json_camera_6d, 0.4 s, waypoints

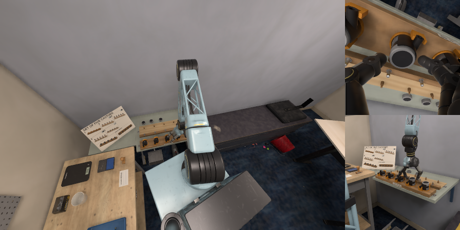R 61 202 1231, -10 47 88, -83 44 -34, 59, tips 0 -42 176, 30 109 168, 0 40 178, -30 110 168. Base. Camera 2049, 0 -61 -79
{"arm": {"position": [0.061, 0.202, 1.231], "rotation": [0.546, 0.763, -0.346, -0.831, 0.443, -0.336], "gripper": 0.059, "thumb": [0.000, -0.042, 0.176], "index": [0.030, 0.109, 0.168], "middle": [0.000, 0.040, 0.178], "ring": [-0.030, 0.110, 0.168]}, "base": [0.000, 0.000, 0.000]}

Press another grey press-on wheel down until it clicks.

{"arm": {"position": [0.039, 0.197, 1.206], "rotation": [0.547, 0.763, -0.345, -0.831, 0.443, -0.336], "gripper": 0.059, "thumb": [0.000, -0.042, 0.176], "index": [0.030, 0.124, 0.157], "middle": [0.000, 0.040, 0.178], "ring": [-0.030, 0.123, 0.158]}, "base": [0.000, 0.000, 0.000]}
